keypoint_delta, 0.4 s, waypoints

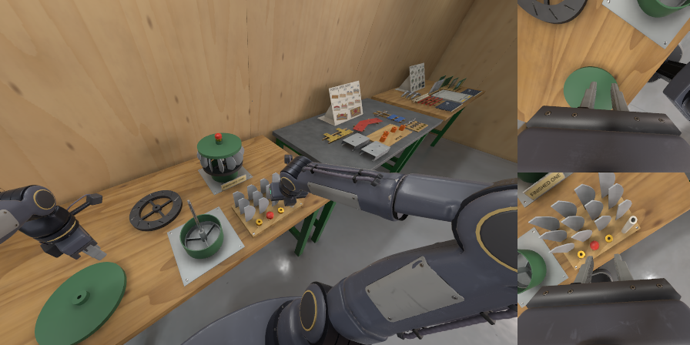R 88 487 405, -4 91 40, 99 -1 12, 38. L -462 497 219, 2 100 3, 85 0 -52, 26. Base. Camera 673, 0 66 75, 100 0 0

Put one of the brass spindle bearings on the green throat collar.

R407640481509469558510470544 L496499502496500494493500490 B500500500
